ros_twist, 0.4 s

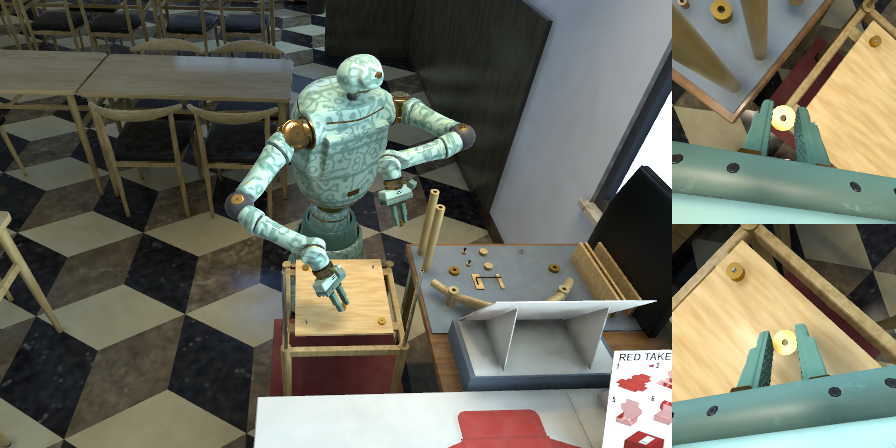R 573 -335 795, 52 23 -82, 42 -91 2, 25. L 452 -12 921, 50 -4 -86, -7 -100 0, 23. Base. Camera 1354 -957 1976, -62 45 -65, 56 83 5

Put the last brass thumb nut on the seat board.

right_twist: {linear: {x: -0.011, y: -0.123, z: 0.024}, angular: {x: 0.02, y: 0.00, z: -1.36}}
right_gripper: {position: 0.000}
left_twist: {linear: {x: -0.032, y: -0.083, z: -0.057}, angular: {x: 0.00, y: 0.01, z: -0.03}}
left_gripper: {position: 0.000}
cmd_vel: {linear: {x: 0.000, y: 0.000}, angular: {z: 0.000}}
